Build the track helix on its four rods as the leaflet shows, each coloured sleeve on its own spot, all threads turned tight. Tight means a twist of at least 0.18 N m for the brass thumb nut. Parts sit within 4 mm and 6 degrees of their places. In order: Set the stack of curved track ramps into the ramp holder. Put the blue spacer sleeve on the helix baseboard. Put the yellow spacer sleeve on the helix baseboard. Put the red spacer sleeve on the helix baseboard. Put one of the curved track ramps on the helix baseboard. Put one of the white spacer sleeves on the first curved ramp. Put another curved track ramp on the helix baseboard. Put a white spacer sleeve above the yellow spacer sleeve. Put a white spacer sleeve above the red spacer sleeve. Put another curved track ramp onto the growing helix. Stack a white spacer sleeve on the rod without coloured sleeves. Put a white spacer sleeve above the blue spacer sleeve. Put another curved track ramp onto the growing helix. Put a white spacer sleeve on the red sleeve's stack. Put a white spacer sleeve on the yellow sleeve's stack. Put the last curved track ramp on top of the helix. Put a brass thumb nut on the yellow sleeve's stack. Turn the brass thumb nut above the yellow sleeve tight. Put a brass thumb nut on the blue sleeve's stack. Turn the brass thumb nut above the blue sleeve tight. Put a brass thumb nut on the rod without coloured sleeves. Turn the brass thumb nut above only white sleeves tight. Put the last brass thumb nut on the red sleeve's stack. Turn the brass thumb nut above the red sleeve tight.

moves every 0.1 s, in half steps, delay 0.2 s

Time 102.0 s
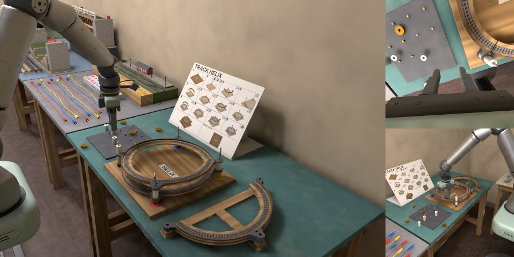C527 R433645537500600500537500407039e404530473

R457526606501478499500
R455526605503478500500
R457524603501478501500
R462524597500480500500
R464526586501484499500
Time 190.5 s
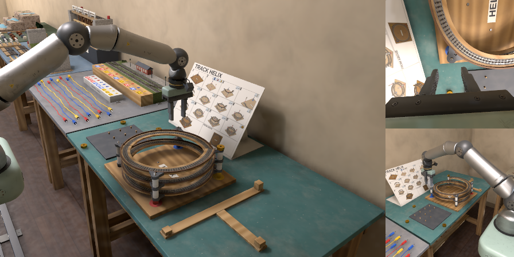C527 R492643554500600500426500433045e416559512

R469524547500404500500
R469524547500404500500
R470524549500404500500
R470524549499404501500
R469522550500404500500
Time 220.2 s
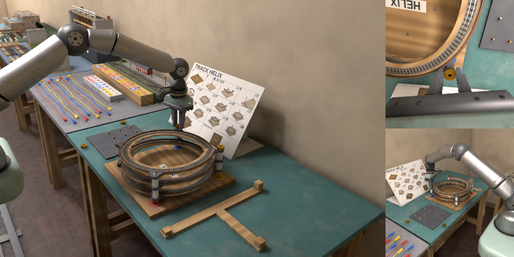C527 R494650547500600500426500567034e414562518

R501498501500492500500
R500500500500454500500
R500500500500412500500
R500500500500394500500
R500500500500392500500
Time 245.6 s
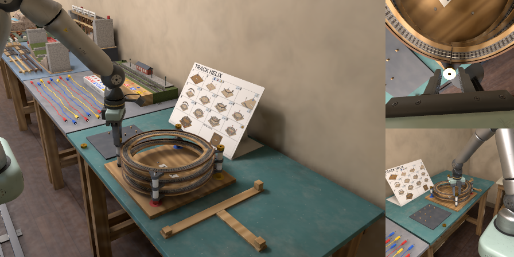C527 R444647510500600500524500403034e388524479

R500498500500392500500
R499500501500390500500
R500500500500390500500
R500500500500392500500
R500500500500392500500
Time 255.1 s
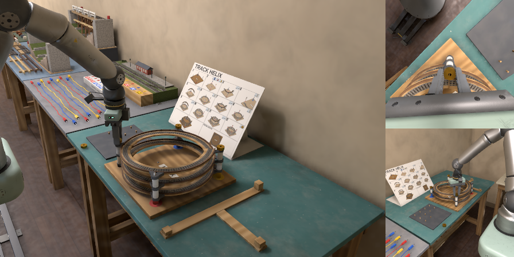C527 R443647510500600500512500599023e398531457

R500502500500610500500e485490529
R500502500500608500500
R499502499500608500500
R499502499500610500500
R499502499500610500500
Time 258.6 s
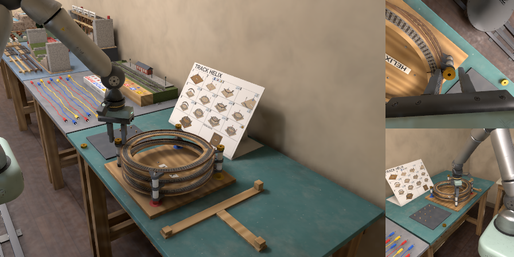C527 R443648510500600500400500507034e384524489

R500500500500392500500
R500500500500392500500
R500500500500392500500e513502474
R500500500499390501500
R501500499499390501500
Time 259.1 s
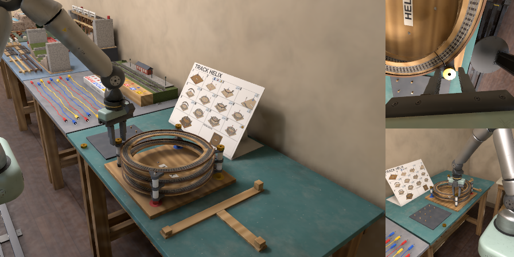C527 R443648510500600500453500412034e387524482

R500500500501392501500
R499500499501392501500
R499500499500392500500
R499500501500392500500
R500500500500390500500
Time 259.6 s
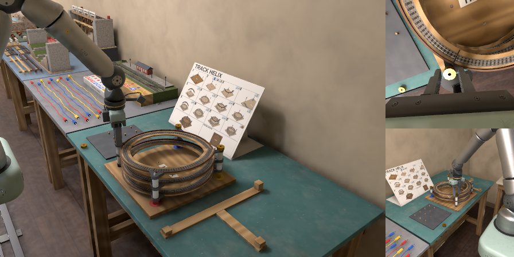C527 R443648510500600500552500415034e389525476

R501500501500390500500e514506469
R500500500500392500500
R501500499500392500500
R500500500500392500500
R500500500500392500500
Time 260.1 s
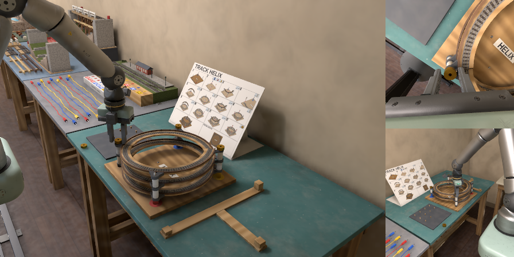C527 R444648510500600500600500492034e392526470

R500500500500390500500
R500500500500390500500
R500502500500392500500e522518458
R500500500500396500500
R500500500501422501500
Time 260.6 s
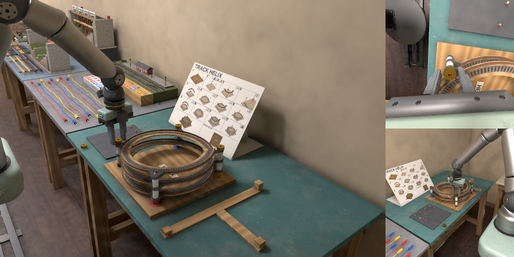C527 R444647510500600500557500582034e396529462

R500500500501454501500
R500500500500478500500
hold
hold
R500500500500502500466
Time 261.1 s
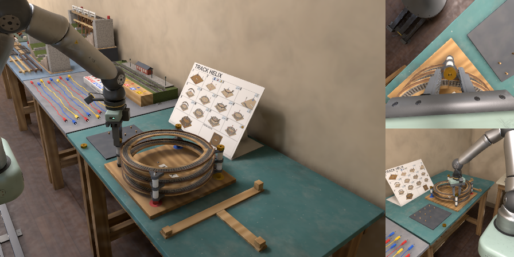C527 R444647510500600500498500600034e399532455

hold
hold
hold
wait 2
R500500500500546500500
R500500500500592500500
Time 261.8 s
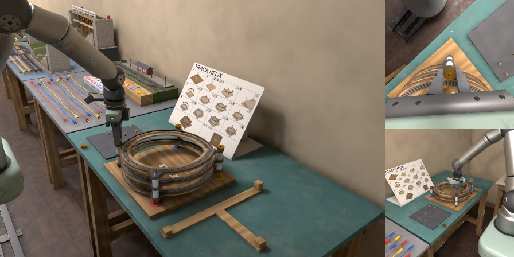C527 R443647510500600500498500600023e399532455

R500502500500608500500
R500502500500610500500
R500502500500608500500
R500502500500608500500
R499502499500610500500
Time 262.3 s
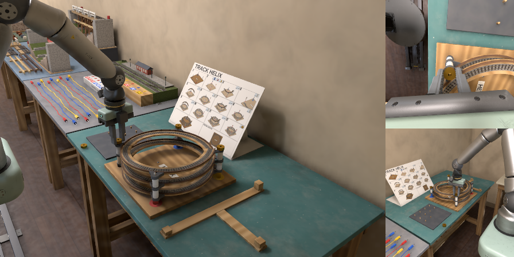C527 R444647510500600500575500566023e395529463

R499502499500610500500
R499502499499608501500
R499502499499608501500
R499502499499608501500e493496520
R499502499499610501500
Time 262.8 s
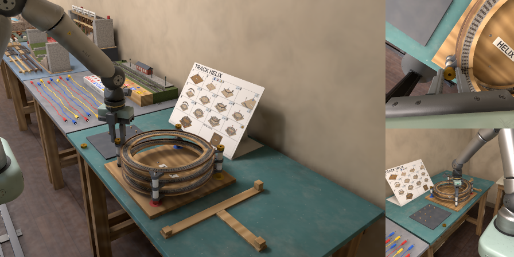C527 R444648511500600500591500459023e390526473

R499502499499610501500
R497502500500610500500
R497502500500610500500
R500502500500612500500
R501500501500612500500
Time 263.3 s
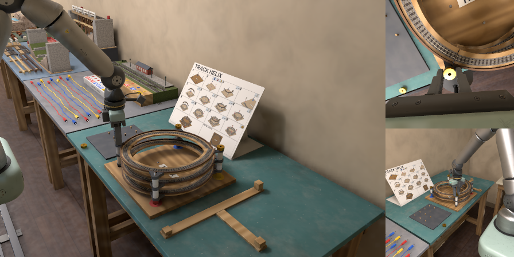C527 R443648510500600500522500402025e388525478

R500500500500612500500
R500500500500610500500
R500500500500608500500
R500500500500602500500e497500513
R499500499500588500500
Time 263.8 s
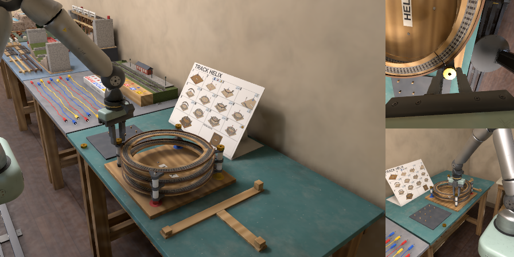C527 R443648511500600500427500432026e386524485

R500500497500552500500
R499500499500520500500
hold
hold
R499500499499500501517
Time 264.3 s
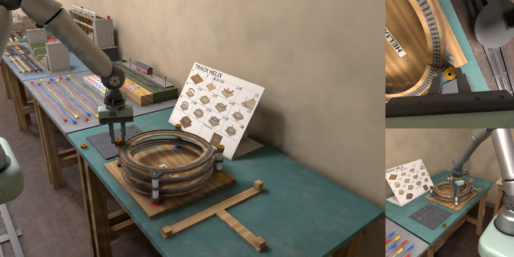C527 R444648511500600500403500478024e385524487

hold
hold
hold
R500498500
R499484501
R493470507500494500500
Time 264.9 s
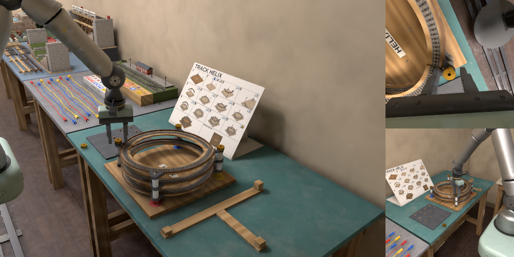C527 R443648510500600500403500478041e385524487

R473472521500476500500
R451486540500456500504
R431506557500440500500
R419524567500428500500
R415534572500424500500
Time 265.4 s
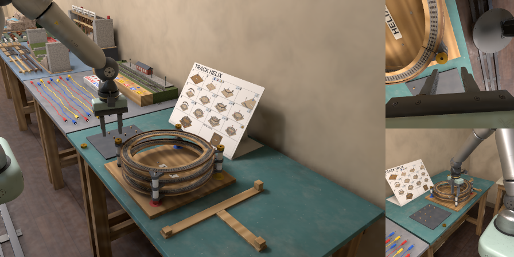C527 R436643517500600500411500455045e379522486

R415540572500424500500
R416542570501424501500
R418542569501426501500
R422542564500430500500
R431540557500438500500
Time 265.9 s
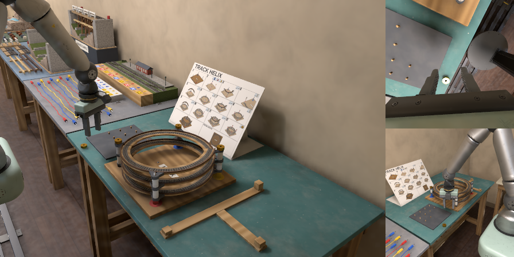C527 R413653536500600500463500407045e377522493

R454538537501460501500
R478534518501482501500
R492520506500494500500
R499506501500498500500
hold
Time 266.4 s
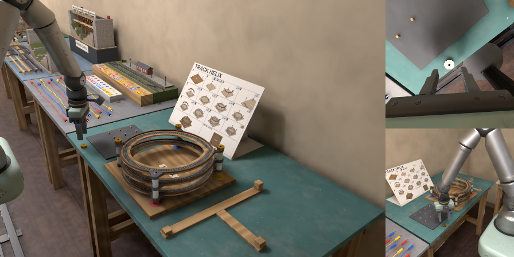C527 R400663547500600500503500400045e380527504

hold
R500514500
R500530500
R501540501
R500542500
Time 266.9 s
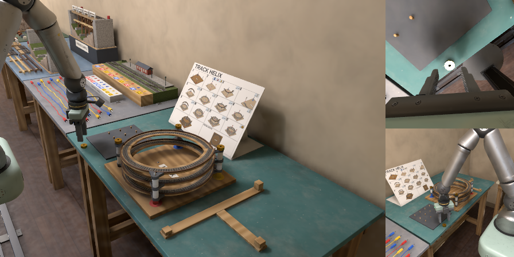C527 R400667547500600500503500400045e382529507

R500534500e518520522
R500524500e515516513
R500514500
hold
hold
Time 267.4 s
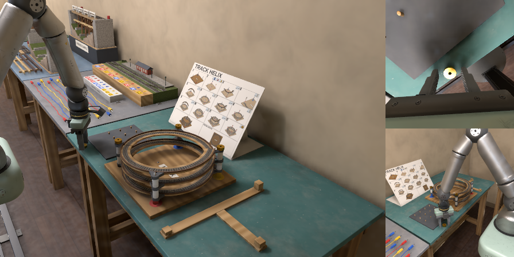C527 R400675547500600500503500400045e386534512

R500500500500500500460
R500500500500500500460
R500500500500500500460
hold
hold
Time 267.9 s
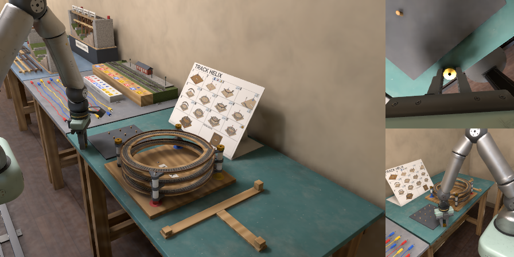C527 R400675547500600500503500400025e386534512

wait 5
R500478500
R500456500
R500436500
R500422500
R500414500
R503418497500498500500
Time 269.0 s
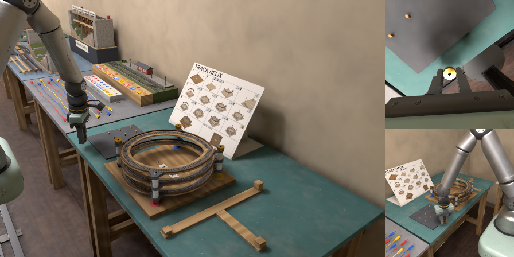C527 R400664547500600500503500400025e380527502

R516430485500486500500
R532442467500472500500
R552462444499452501500
R568478427499436501500
R579488417500430500500
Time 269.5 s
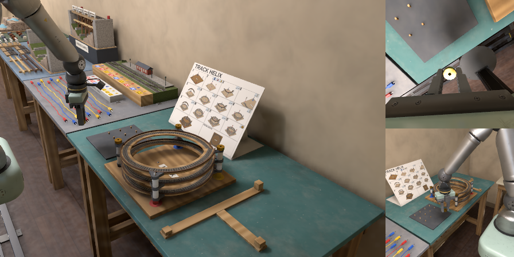C527 R403645544500600500514500401025e372520491

R579492417500428500500
R579492417499426499500
R580492416499424499500
R580490416500424500500
R580492416500426500500
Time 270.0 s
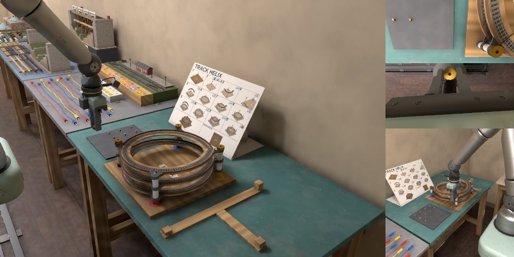C527 R426641519500600500576500435025e376520478

R577492416499426499500
R579492417500426497500e534512455
R579492417500426500500
R580490416500426500500
R579490417499426499500
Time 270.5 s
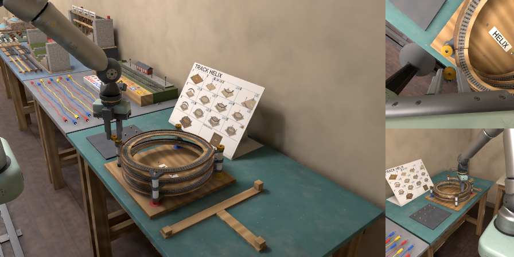C527 R445639498500600500600500493025e383522470

R579492417499426499500
R579494417501426499500
R579494417501428499500
R570498424500434500500
R560504435499442499500
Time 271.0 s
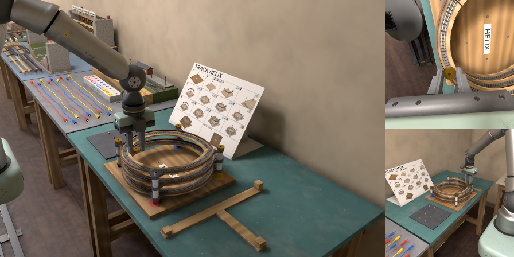C527 R467637475500600500580500559025e394529456

R541512456499460499500
R523518477500478500500
R509512492
R501504499
hold
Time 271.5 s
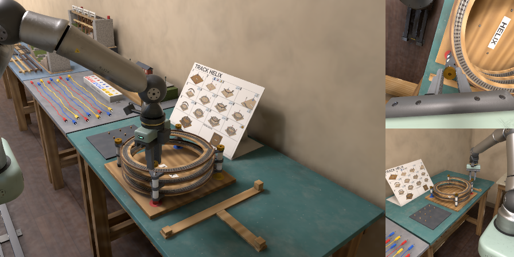C527 R481639460500600500546500589025e403538445

hold
R500500500
hold
R500506500
R499516501
R499520501
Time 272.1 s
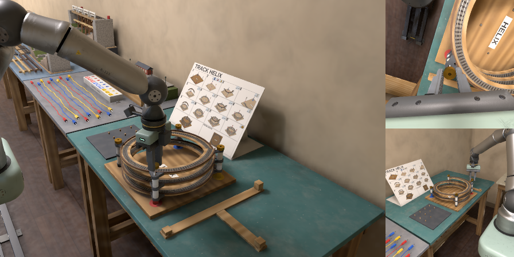C527 R481640460500600500546500589025e403538445

R500516500
R500512500
R500512500
R500508500
R500504500
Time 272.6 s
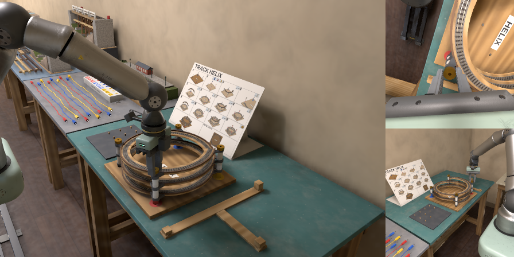C527 R481644460500600500546500589025e405539444

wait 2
R500504500500546500500
R500504500500592500500
R500504500499608499500
R500504500499610499500
R500504500500610500500
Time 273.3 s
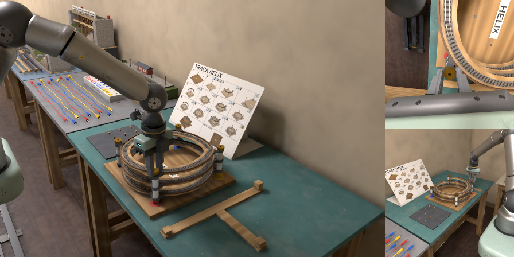C527 R481644460500600500579500561025e405538450

R500504500500610500500
R501504501500610500500e503498527
R501504501500610500500
R501504501500610500500
R501504501500610500500
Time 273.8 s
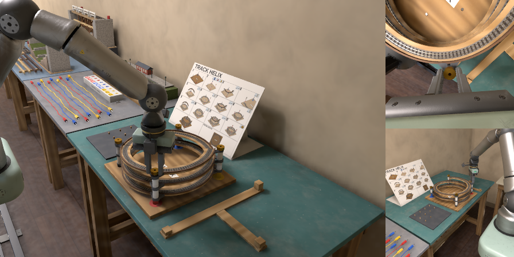C527 R481644460500600499596500472025e405536456

R501504501500612500500
R501504501500612500500
R501504501500610500500
R501504501500610500500
R501504501500610500500
